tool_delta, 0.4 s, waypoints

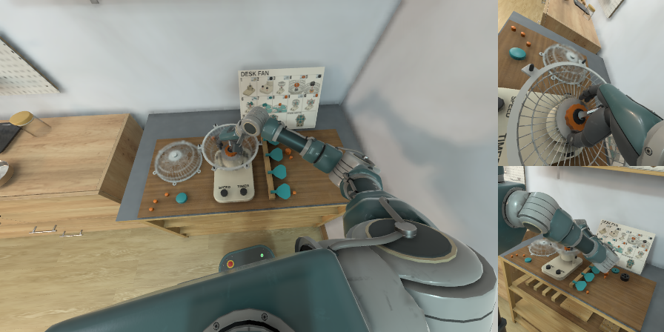R -79 583 412, 1 100 1, -91 1 41, 77, tips 15 3 124, 24 94 125, 7 97 124, -10 40 63, -22 40 58. Base. Head -14 60. Camera 726, 0 87 49, 100 0 0

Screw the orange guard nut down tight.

R500500495500500500496t500500500i500496500m500495502r500500502l500500502 B500500500
